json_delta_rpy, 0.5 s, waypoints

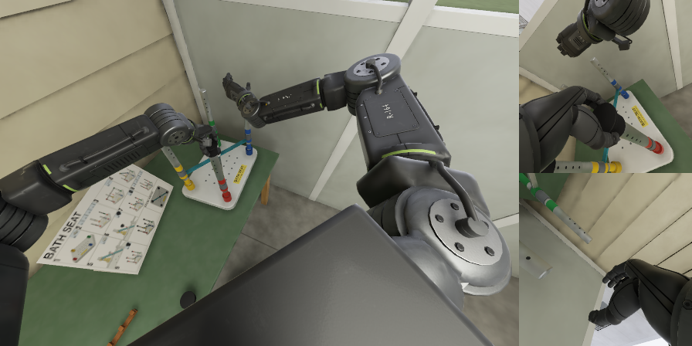R 706 -283 489, 76 -65 0, 65 76 0, 52, tips 12 7 104, 17 71 106, 3 72 106, -10 72 102, -23 73 92. L 536 -87 407, -1 -3 -100, -75 66 -1, 34, tips 12 -16 104, 20 -62 105, 5 -62 105, -9 -35 47, -18 -35 43. Base. Camera 118 -36 831, 49 -28 -82, -49 -87 0

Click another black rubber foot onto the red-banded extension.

{"right": {"position": {"x": 0.0, "y": -0.1, "z": 0.0}, "rotation": {"roll": -0.1, "pitch": 0.0, "yaw": 0.0}, "thumb": {"thumb_x": 0.2, "thumb_y": 0.0, "thumb_z": 0.0}, "index": {"index_x": 0.5, "index_y": 0.8, "index_z": 0.0}, "middle": {"middle_x": 0.0, "middle_y": 0.2, "middle_z": 0.0}, "ring": {"ring_x": 0.1, "ring_y": 0.8, "ring_z": -0.1}, "little": {"little_x": 0.0, "little_y": -0.7, "little_z": -0.2}}, "left": {"position": {"x": -0.5, "y": 0.7, "z": -22.4}, "rotation": {"roll": 0.0, "pitch": 0.0, "yaw": -0.1}, "grip": 0.22, "thumb": {"thumb_x": 4.0, "thumb_y": -37.6, "thumb_z": -15.0}, "index": {"index_x": -3.1, "index_y": 20.9, "index_z": -6.1}, "middle": {"middle_x": -1.1, "middle_y": 19.0, "middle_z": -6.4}, "ring": {"ring_x": 0.0, "ring_y": -1.0, "ring_z": 0.0}, "little": {"little_x": 0.5, "little_y": 0.8, "little_z": 0.6}}, "base": {"forward": 0.0, "left": 0.1, "turn_left": 0.0}}
